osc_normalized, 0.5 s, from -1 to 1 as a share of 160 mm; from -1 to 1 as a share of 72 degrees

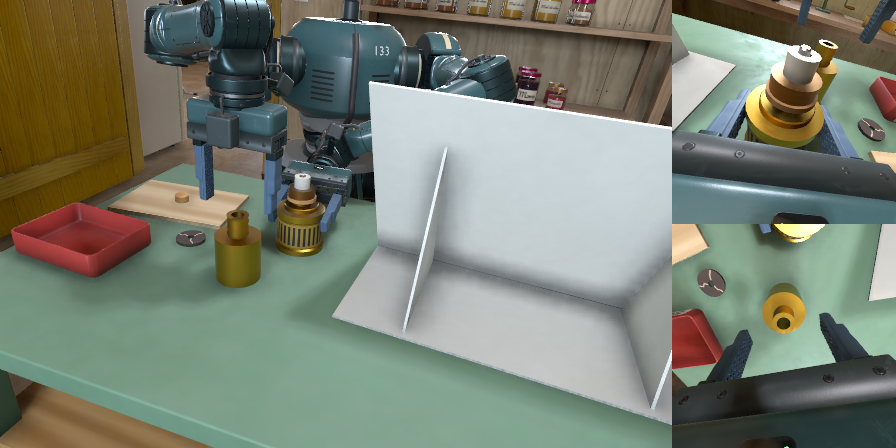R 605 -219 122, -1 0 -100, 42 91 -1, 81. L 523 -132 52, 90 -36 -25, -37 -93 0, 74. Base. Camera 1154 -183 364, -88 15 -45, 13 99 9

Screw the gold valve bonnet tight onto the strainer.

[-0.002, -0.004, -0.178, 0.000, 0.000, 0.000, -0.35, 0.000, 0.000, 0.000, 0.000, 0.000, 0.000, -0.15, 0.000, 0.000, 0.000]
